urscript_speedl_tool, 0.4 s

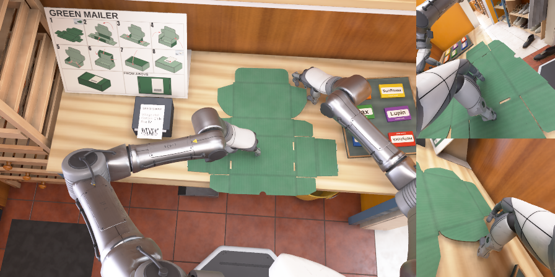R 312 1225 592, -9 99 7, -60 -11 79, 28, tips 15 21 121, 17 82 124, 7 47 80, -11 44 71. L 102 1229 374, 1 100 -5, -100 1 -1, 58, tips 10 1 134, 14 -100 136, 7 -47 79, -11 -44 70. Base. Camera 1246, 0 94 33, 100 1 0

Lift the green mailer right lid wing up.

speedl(in_tool([0.029, 0.029, -0.050, 0.00, 0.00, 0.00]), a=5) # right
rq_move(224) # right
set_thumb([0.000, -0.002, 0.002]) # right
set_index([0.000, 0.000, 0.000]) # right
set_middle([0.000, 0.000, 0.000]) # right
set_ring([0.000, 0.000, 0.000]) # right
speedl(in_tool([0.000, 0.000, 0.000, 0.00, 0.00, 0.00]), a=5) # left
rq_move(106) # left
set_thumb([0.000, 0.000, 0.000]) # left
set_index([0.000, 0.000, 0.000]) # left
set_middle([0.000, 0.000, 0.000]) # left
set_ring([0.000, 0.000, 0.000]) # left
set_base([0.000, 0.000, 0.000])
